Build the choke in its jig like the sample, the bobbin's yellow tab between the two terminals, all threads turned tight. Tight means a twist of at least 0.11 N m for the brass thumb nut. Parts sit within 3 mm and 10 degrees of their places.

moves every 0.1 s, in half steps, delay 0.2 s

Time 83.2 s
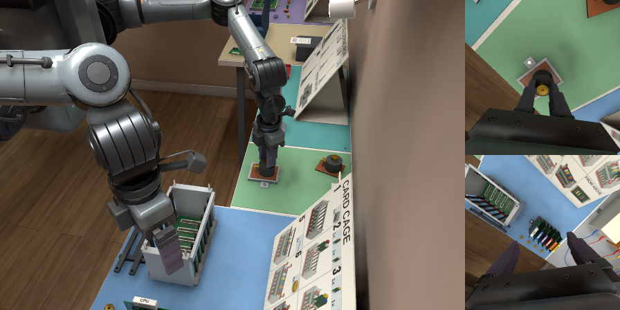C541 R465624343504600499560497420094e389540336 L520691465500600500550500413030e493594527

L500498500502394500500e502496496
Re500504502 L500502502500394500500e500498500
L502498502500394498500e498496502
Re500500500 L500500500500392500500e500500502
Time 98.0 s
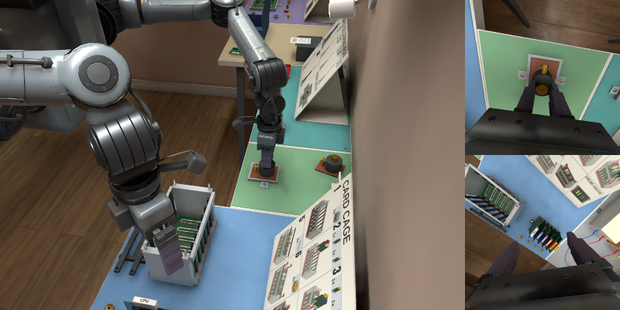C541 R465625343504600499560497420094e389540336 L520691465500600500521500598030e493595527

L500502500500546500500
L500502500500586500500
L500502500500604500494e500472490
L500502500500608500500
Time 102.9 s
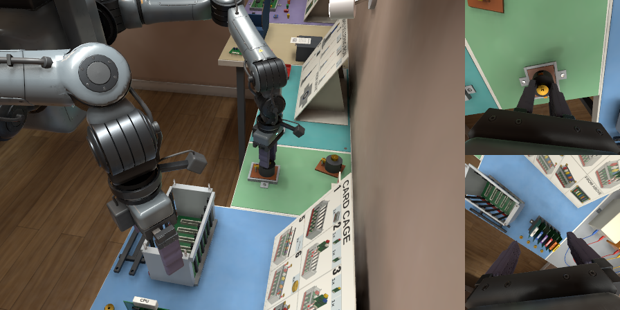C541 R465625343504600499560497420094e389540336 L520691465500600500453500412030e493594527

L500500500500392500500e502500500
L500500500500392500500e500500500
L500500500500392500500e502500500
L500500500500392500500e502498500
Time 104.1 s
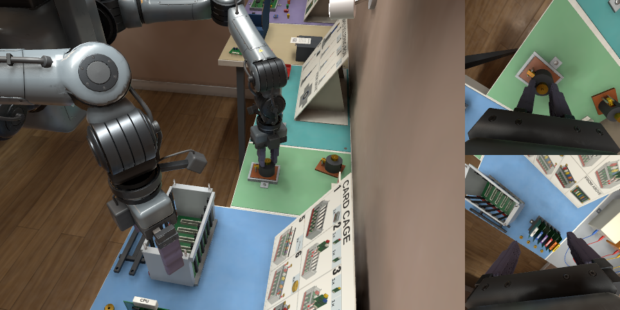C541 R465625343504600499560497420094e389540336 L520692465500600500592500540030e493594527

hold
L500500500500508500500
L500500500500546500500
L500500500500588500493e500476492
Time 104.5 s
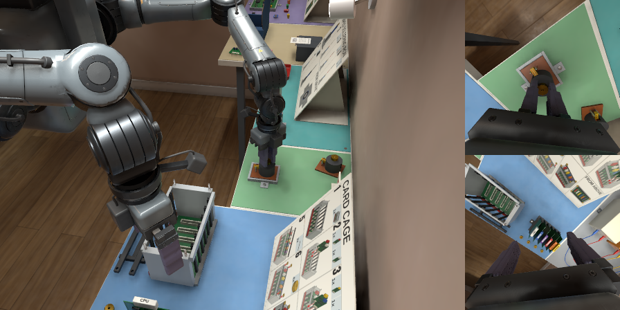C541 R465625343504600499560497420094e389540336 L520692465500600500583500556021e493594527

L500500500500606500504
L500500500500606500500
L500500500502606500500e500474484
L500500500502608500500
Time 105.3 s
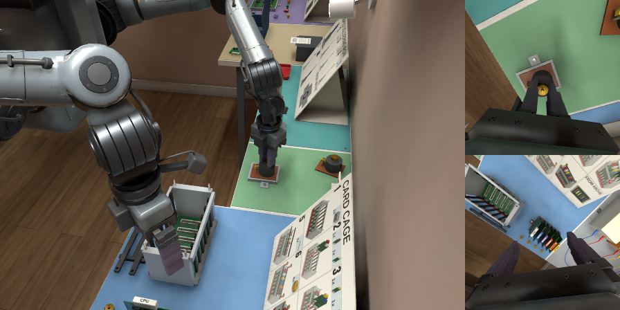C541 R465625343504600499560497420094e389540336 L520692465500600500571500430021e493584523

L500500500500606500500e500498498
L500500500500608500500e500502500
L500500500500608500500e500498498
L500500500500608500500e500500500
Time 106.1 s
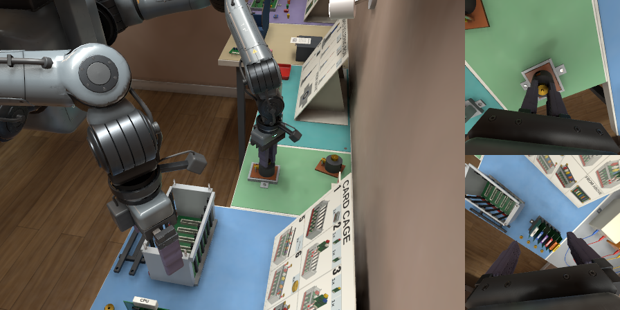C541 R465625343504600499560497420094e389540336 L520692465500600500419500442021e492582521

L502500500500606500500e500500500
L502500500500608500500e502508504
L500500502500608500500
L500500500500608500500
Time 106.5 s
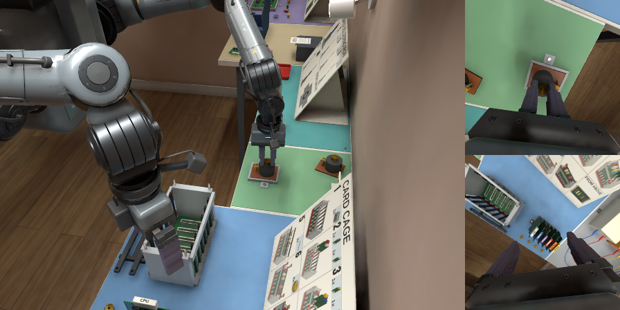C541 R465625343504600499560497420094e389540336 L520692465500600500402500520021e492581521

L500500500502608500500
L500500500502600500510
L502500500500562500508
hold
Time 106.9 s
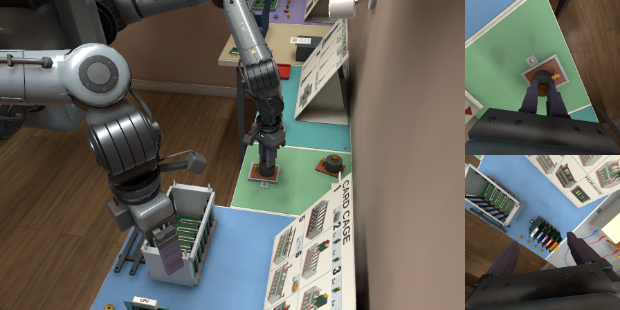C541 R465625343504600499560497420094e389540336 L520692465500600500439500580021e492578519

hold
L498500500500500500500
L498500500
hold
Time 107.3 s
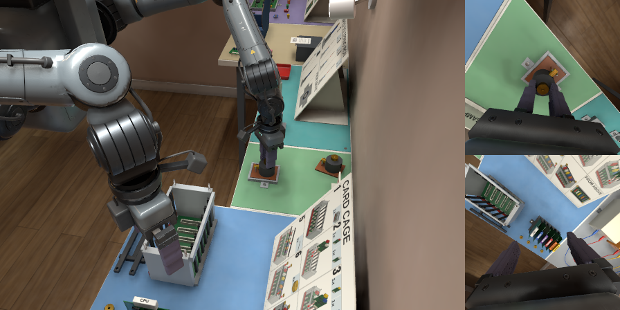C541 R465625343504600499560497420094e389540336 L520692465500600500463500593029e492576518

hold
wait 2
L500500500500454500500
L500500500500408500500
L500500502500394500500
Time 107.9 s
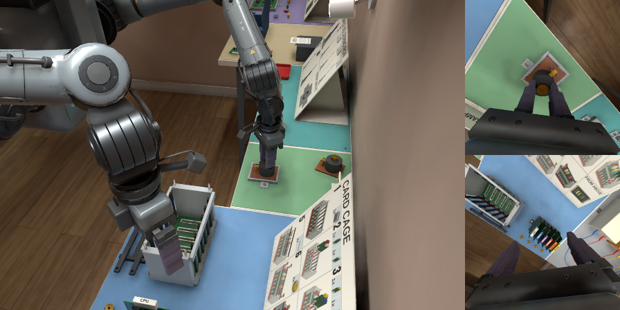C541 R465625343504600499560497420094e389540336 L520692465500600500464500593029e492576518

L500500500500392500500
L500502500500392500500
L500502500500392500500
L500500500500392500500
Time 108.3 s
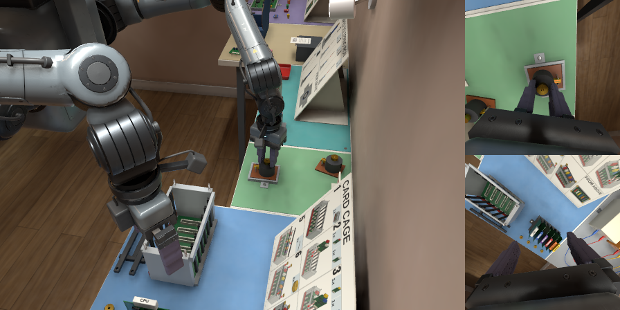C541 R465625343504600499560497420094e389540336 L520692465500600500415500552029e493582522

L500500500500394500500
L500500500500394500500
L500500500500392500500
L500500500500392500500
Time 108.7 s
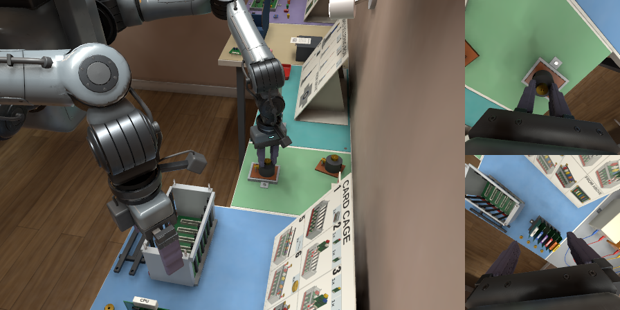C541 R465625343504600499560497420094e389540336 L520692465500600500407500463029e493589525

Re500500502 L500500500500400500486e500512502
L500500500502436500500
hold
hold
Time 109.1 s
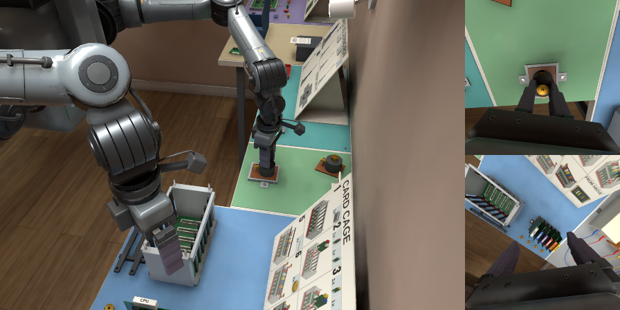C541 R465625343504600499560497420094e389540336 L520692465500600500462500408029e493594527

L500500500500504500500
L500500500500524500500
L500500500500540500494
L500500500500528500500
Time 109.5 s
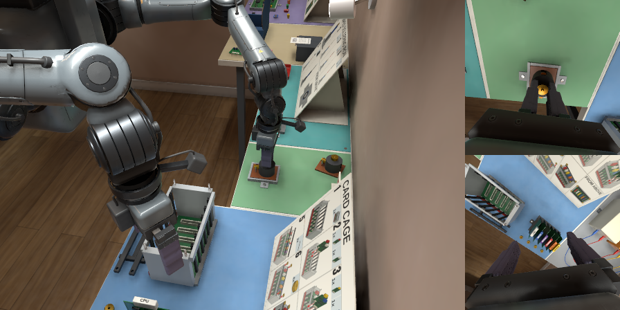C541 R465625343504600499560497420094e389540336 L520692465500600501471500404021e493594526

L500500500500510500500
hold
hold
L500500500500540500500
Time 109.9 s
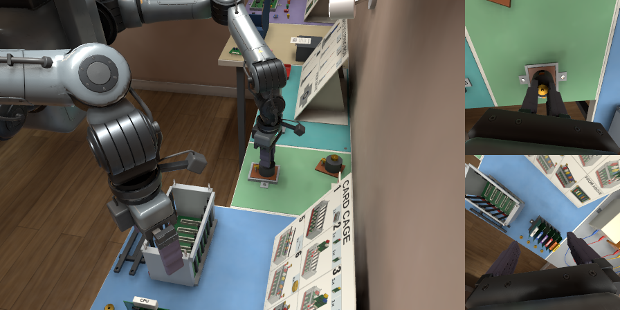C541 R465625343504600499560497420094e389540336 L520692465500600501453500412021e493593526

L500500500500582500500
L500500500500594500500e500472492
L500500500500596500500
L500500500500596500500
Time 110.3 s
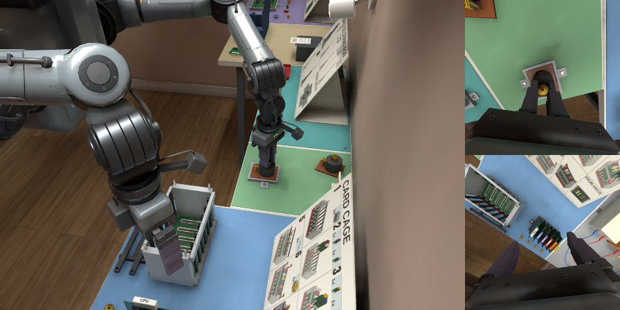C541 R465625343504600499560497420094e389540336 L520692465500600501435500424021e493591526

L500500500500596500500
L500500500500596500500
L500500500500474500500
hold
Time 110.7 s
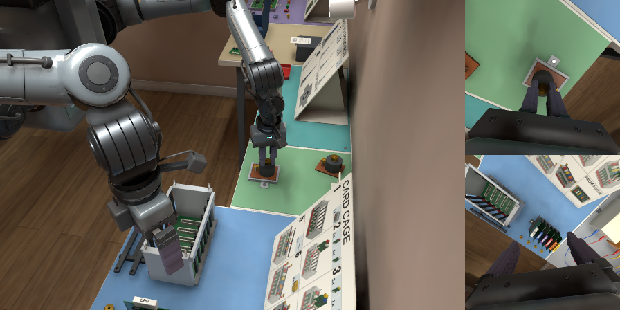C541 R465625343504600499560497420094e389540336 L520692465500600500401500487021e493585523

hold
hold
hold
L500500500500532500500
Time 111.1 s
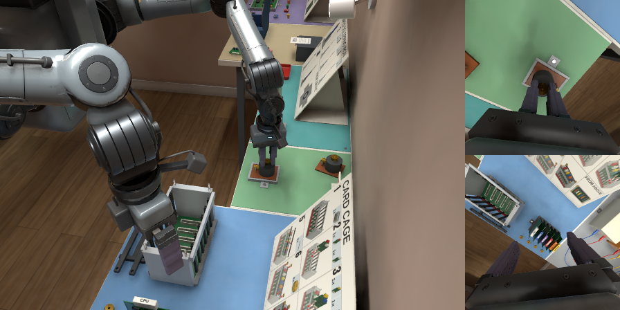C541 R465625343504600499560497420094e389540336 L519692465500600500401500485021e493586524

L500500500500564500500
L500500500500576500500
L500500500500576500500
L500500500500576500500
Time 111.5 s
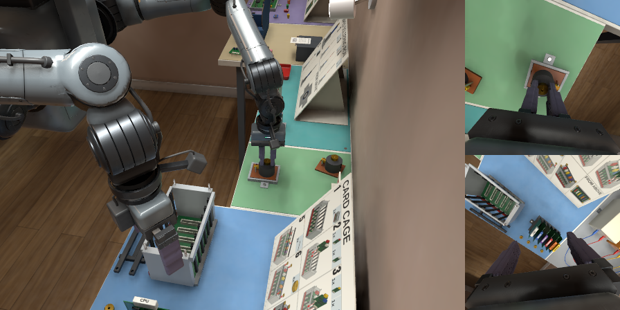C541 R465625343504600499560497420094e389540336 L519692465500600500401500515021e493585523

L500500500500572500500e500492496
L500500500500544500500
L500500500500516500500
hold
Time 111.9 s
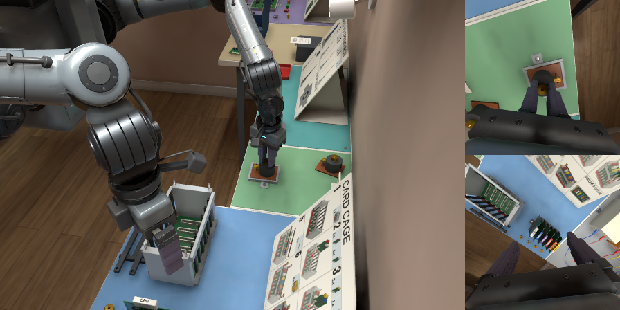C541 R465624343504600499560497420094e389539336 L519692465500600500422500563021e493582522

hold
L500500500500500500525
hold
hold
hold
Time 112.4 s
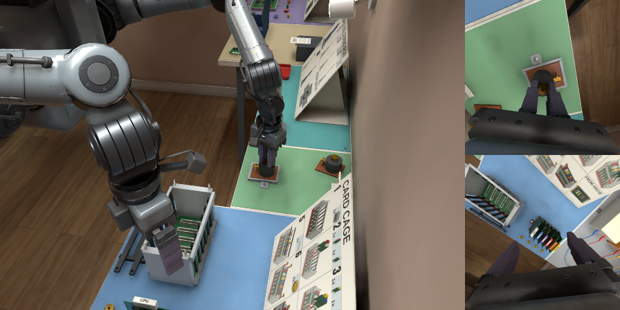C541 R465625343504600499560497420094e389539336 L519692465500600500424500565021e493582522

hold
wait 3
L500496500
L500474500
L498452502500498498500
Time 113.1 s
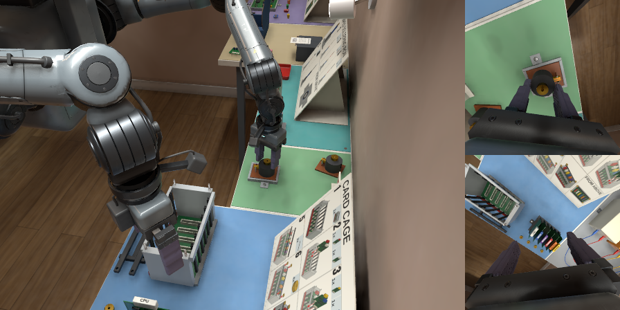C541 R465625343504600499560497420094e389539336 L519692465500600500424500565046e493582522

L490438506494490492500
L480436510486482486500
L476448514482476482500
L474464513482474482500
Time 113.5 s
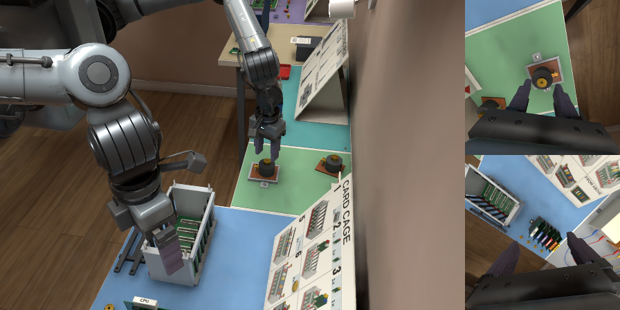C541 R465624343504600499560497420094e389539336 L518683465503600498422504563046e492576526

L472470511484474480500
L474472513486474480500
L476476512488478482500
L480478510490480482500
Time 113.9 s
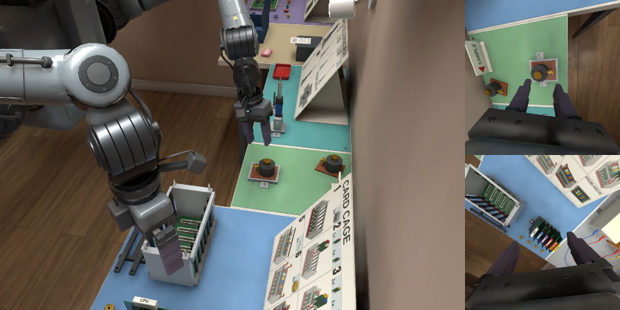C541 R465625343504600499560497420094e389539336 L513673468519597487414523545046e488572542

L486484506492486486500
L492492504496492492500
L496496502498496498500
hold
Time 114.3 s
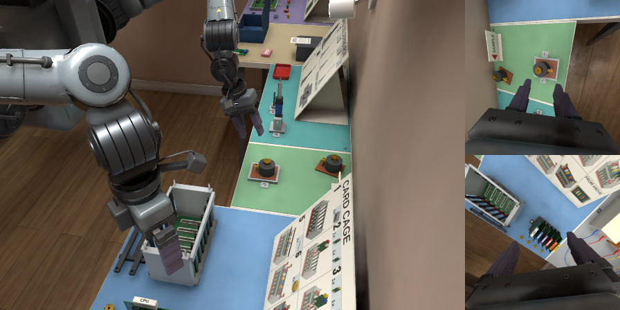C541 R465625343504600499560497420094e389539336 L508668470533593483412537529046e486571548

L500500500500500500500
hold
hold
hold
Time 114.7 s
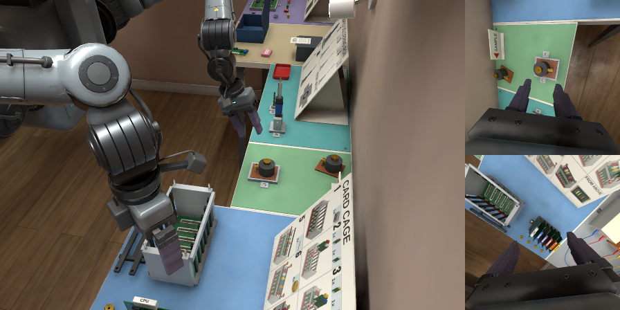C541 R465625343504600499560497420094e389539336 L508668470535592482412539527046e486571549

hold
hold
hold
hold
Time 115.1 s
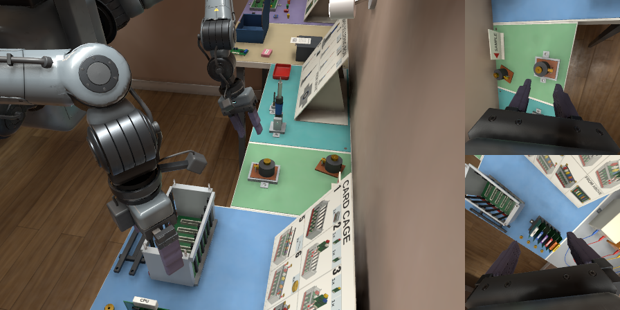C541 R465625343504600499560497420094e389539336 L508668470535592482412539528046e486571549

hold
hold
hold
hold
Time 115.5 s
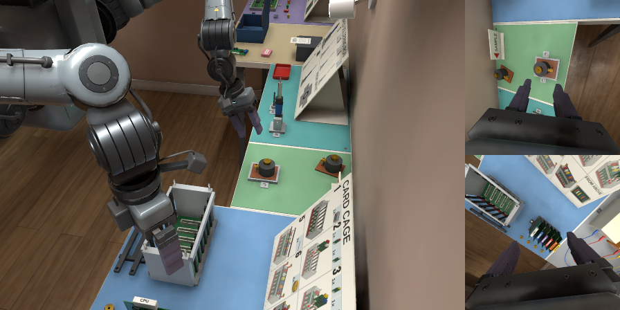C541 R465625343504600499560497420094e389539336 L508668470535592482412539528046e486571549

done
